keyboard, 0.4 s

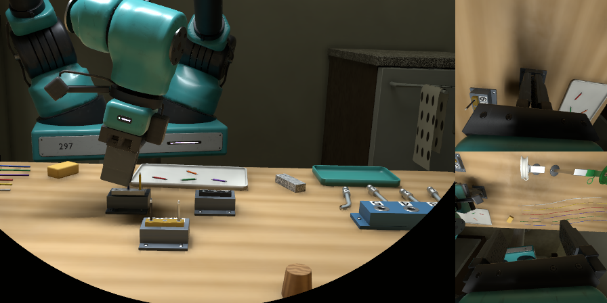R -385 -78 623, 0 100 0, -96 0 -27, 94. L -144 195 642, -25 97 0, 2 0 100, 6. Camera 1067, 1 24 97, 100 -3 0

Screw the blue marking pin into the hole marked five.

L> d2 s9 q36 z2
